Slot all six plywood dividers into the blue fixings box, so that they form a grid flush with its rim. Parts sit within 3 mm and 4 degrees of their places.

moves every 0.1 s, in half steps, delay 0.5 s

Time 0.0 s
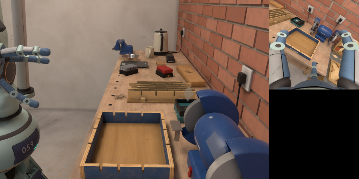C520 R440539392592531525522513403142t500418647i571541647m429541647e385462441

hold
B501502500
B502507500
B504514500
B507521500
B509526500
B510530500
B511532500
B511533500
B511532500
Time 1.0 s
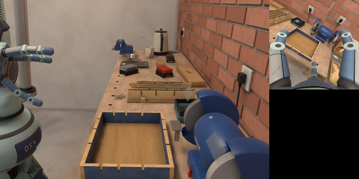C520 R442539395592531525522513403142t500418647i571541647m429541647e386462444

B510530501
B509527501
B507522500
B505515500
B503509500
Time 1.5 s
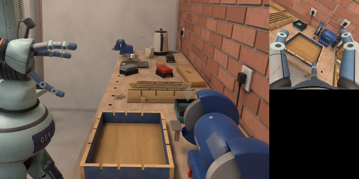C520 R452539411592531525522513403142t500418647i571541647m429541647e396462458

hold
hold
R506502507502498501500t500503500i497498500m503498500 B500500500
R514504517503496505500t500512500i490494500m510494500
R523506527507494511500i490494500m510494500
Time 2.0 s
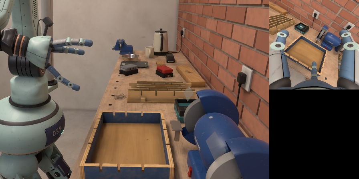C520 R459539422592531525522513403142t500418647i571541647m429541647e404462471

R526508533512492516500t500510499i491495499m509495499
R531508536515488521500t500507499i491495499m509495499
R538508540517486527500t500506500i490495500m510495500
R545510549515486529500t500506500i489494500m511494500
R548512554512488532500t500506500i489494500m511494500
